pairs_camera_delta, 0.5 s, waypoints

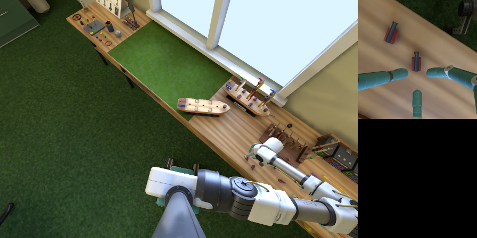R 493 251 1113, 0 36 93, -75 -62 24, 33, tips 0 -23 199, 20 11 199, -20 11 199. Base. Camera 1195, -1 -36 -93

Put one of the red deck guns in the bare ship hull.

position x=+2 y=+11 z=+10 rotation rx=-0.1 ry=+0.3 rz=+0.6 index index_x=-1 index_y=+0 index_z=-1 middle middle_x=+1 middle_y=+0 middle_z=-1 | base forward=+0 left=+0 turn_left=+0.0
